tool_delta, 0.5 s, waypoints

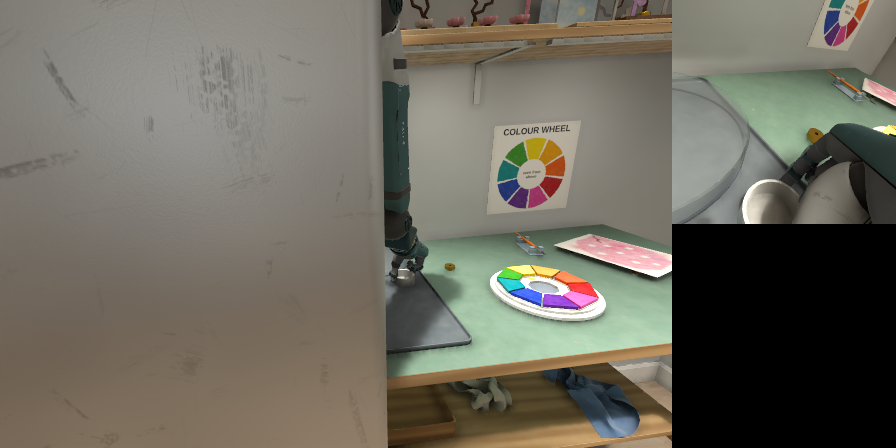R 154 377 708, -17 94 30, 87 0 50, 33, tips 15 13 125, 15 78 125, 7 43 71. Base. Camera 406, -2 31 95, 100 6 0

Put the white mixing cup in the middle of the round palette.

R496523447500500500486t500507500i501493499m500500494 B500500499
